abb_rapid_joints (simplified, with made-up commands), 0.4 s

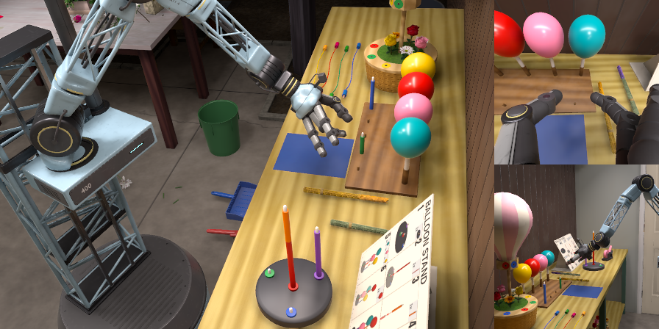R joints -45 36 6 110 65 -34 49, 684 525 987, 79 19 -58, 24 -97 1, 51, tips 0 -38 176, 30 125 157, 0 36 178, -30 125 157. Torso joints 486. Base. Camera 1225 -536 1890, -50 56 -66, 81 58 -12
MoveAbsJ [-44.7,36.0,5.9,110.1,64.6,-34.3,48.9], v10, fine, tool0;
g_MoveTo 51.1;
Set_thumb [0.0,-38.5,175.9];
Set_index [30.3,124.5,157.1];
Set_middle [0.0,35.9,178.1];
Set_ring [-30.3,124.5,156.9];
Set_torso [485.7];
Set_base [0.0,0.0,0.0];

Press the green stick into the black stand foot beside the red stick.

MoveAbsJ [-39.3,41.6,11.5,106.6,42.6,-28.3,55.1], v200, fine, tool0;
g_MoveTo 51.3;
Set_thumb [0.0,-38.6,175.8];
Set_index [30.3,124.5,157.6];
Set_middle [0.0,36.2,178.1];
Set_ring [-30.3,124.9,157.3];
Set_base [0.2,0.0,0.0];
